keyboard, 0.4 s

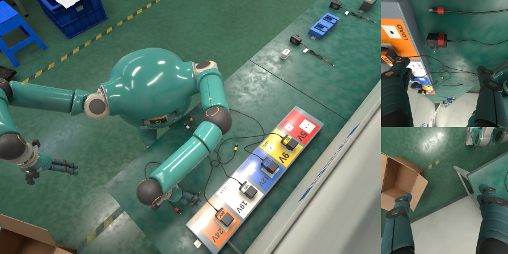R -509 840 299, 0 100 0, 96 0 29, 126, tips 0 -75 146, 12 74 147, -12 74 147. L -56 906 273, 34 88 32, -70 1 71, 126, tips 0 75 146, 12 -74 146, -12 -74 147. Base. Camera 1841, -3 86 50, 100 3 0

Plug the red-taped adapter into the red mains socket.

B 7 -19 -1.2
